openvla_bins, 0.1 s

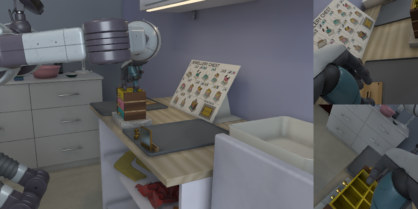R -124 -73 1299, -2 96 27, -59 -23 77, 47, tips 22 12 153, 21 103 154, 8 55 79. L -145 -161 1654, -1 97 22, -88 -12 46, 28, tips 21 -34 153, 34 -82 155, 9 -83 154. Base. Camera 388, 0 -97 -23

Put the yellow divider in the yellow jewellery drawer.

128 122 126 128 128 128 105 128 128 128 128 128 128 128 127 132 135 138 133 127 103 122 62 128 128 128 128 128 128 128 128 128 128 128 128
